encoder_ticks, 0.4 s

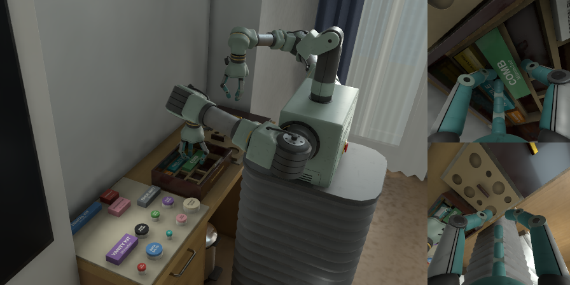R joints 108 64 -95 115 -119 119 -9, 419 -338 227, 0 0 -100, -94 -34 0, 26, tips 0 -21 147, 18 10 147, -18 10 147. L joints 97 -9 -121 76 122 -70 99, 495 -104 37, 7 0 -100, -100 1 -7, 34, tips 0 50 147, 11 -6 146, -11 -6 146. Torso joints 361. Base. Camera -150 1165 985, 34 -78 -52, -90 -42 5
3277,2778,965,3359,696,3399,1947,26,0,-21,147,18,10,147,-18,10,147,3155,1947,666,2910,3432,1249,3179,34,0,50,147,11,-6,146,-11,-6,146,361,0,0,2048

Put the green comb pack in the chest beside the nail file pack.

3278,2777,965,3359,697,3401,1947,26,0,-22,147,18,10,147,-18,10,147,3198,1966,669,2939,3466,1242,3166,37,0,51,147,12,-7,147,-15,-8,147,361,0,0,2048
